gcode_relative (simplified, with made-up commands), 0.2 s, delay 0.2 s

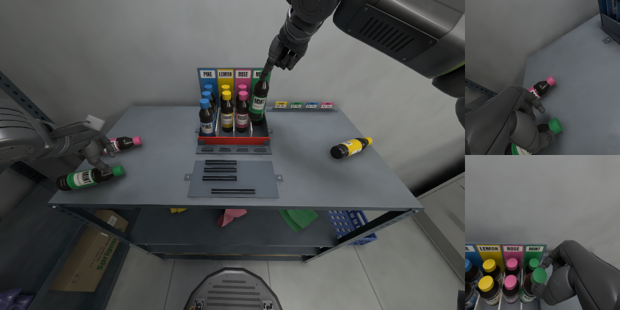R 609 -79 1122, 17 37 -91, 91 -42 0, 13, tips 16 26 125, 15 64 126, 7 45 62, -10 43 56, -22 42 51. L 406 349 967, 3 1 -100, -94 -33 -3, 21, tips 15 -21 124, 16 -72 125, 6 -43 74, -10 -40 66, -21 -39 59. Base. Head 2 40. Camera 142 4 1291, 67 2 -74, 3 -100 0

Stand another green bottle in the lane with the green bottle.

T1 G91 G1 X2.1 Y-2.3 Z-3.7 A-2.3 B1.0 C0.1 S0.0
T2 G91 G1 X0.0 Y0.0 Z0.0 A0.0 B0.0 C0.0 S21.3
